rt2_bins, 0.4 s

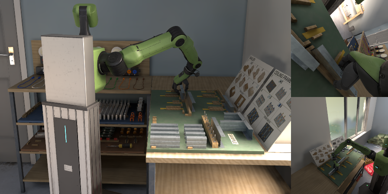R 518 -400 54, 47 -2 -88, -32 93 -19, 34, tips 15 22 124, 24 71 125, 6 71 125, -10 41 65. Base. Camera -1392 -905 579, 89 35 -28, 37 -93 0

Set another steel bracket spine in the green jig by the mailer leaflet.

0 128 128 145 133 130 128 165 128 128 128 128 128 128 128 128 128 128 128 128 128 128 128
